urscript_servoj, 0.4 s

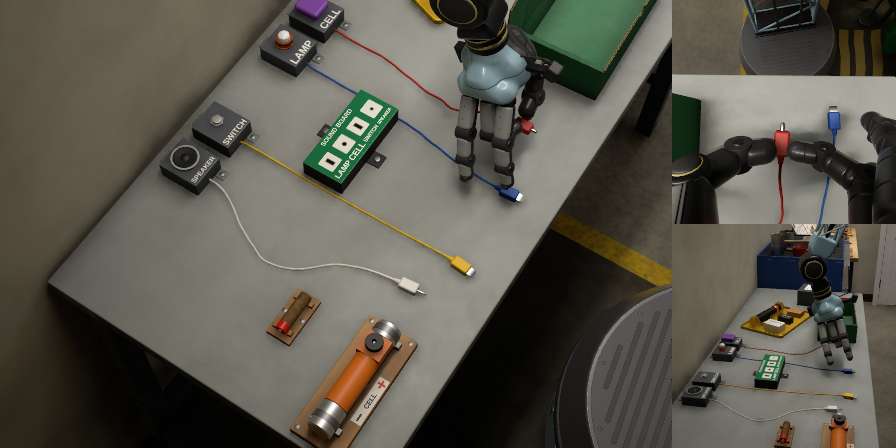R joints 12 36 7 121 -8 46 -76, 498 -52 75, -38 0 -92, 19 98 -7, 9, tips 0 -20 157, 30 93 177, 0 13 160, -30 106 170. Torso joints 517. Camera 338 886 1456, 22 -43 -88, -91 -41 -3
servoj([0.2029, 0.6257, 0.1266, 2.1174, -0.1439, 0.8001, -1.3333])
rq_move(239)
set_thumb([0.000, -0.020, 0.157])
set_index([0.030, 0.093, 0.177])
set_middle([0.000, 0.013, 0.160])
set_ring([-0.030, 0.106, 0.170])
set_torso([0.517])

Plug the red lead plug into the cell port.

servoj([0.0185, 0.5507, 0.0102, 2.1237, -0.1983, 0.7363, -0.9967])
rq_move(255)
set_thumb([0.000, -0.004, 0.148])
set_middle([0.000, -0.011, 0.144])
set_ring([-0.030, 0.094, 0.176])
